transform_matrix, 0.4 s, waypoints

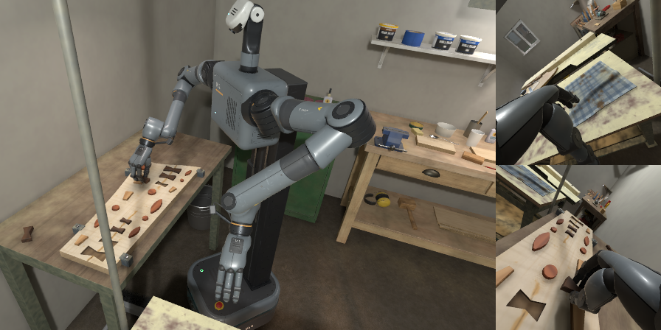R 401 -197 914, 1 0 -100, 81 59 0, 12, tips 17 33 123, 25 61 124, 6 61 124, -13 42 57. L 322 456 984, 1 0 -100, -60 -80 0, 96, tips 17 13 122, 29 -106 123, 6 -107 125, -18 -107 121. Base. Camera 610 933 1725, -46 -71 -54, -87 48 11
right matrix: -0.588 0.809 0.005 0.401 0.809 0.588 0.000 -0.197 -0.003 0.004 -1.000 0.914; gripper: 0.012; thumb: 0.017 0.033 0.123; index: 0.025 0.061 0.124; middle: 0.006 0.061 0.124; ring: -0.013 0.042 0.057
left matrix: 0.803 -0.596 0.006 0.322 -0.596 -0.803 0.000 0.456 0.004 -0.003 -1.000 0.984; gripper: 0.096; thumb: 0.017 0.013 0.122; index: 0.029 -0.106 0.123; middle: 0.006 -0.107 0.125; ring: -0.018 -0.107 0.121
base: 0.000 0.000 0.000

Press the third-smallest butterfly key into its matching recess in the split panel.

right matrix: -0.632 0.775 0.002 0.331 0.775 0.632 0.002 -0.181 0.000 0.003 -1.000 0.908; gripper: 0.000; thumb: 0.018 0.044 0.119; index: 0.025 0.056 0.123; middle: 0.006 0.057 0.122
left matrix: 0.803 -0.596 0.005 0.322 -0.596 -0.803 0.000 0.456 0.004 -0.003 -1.000 0.984
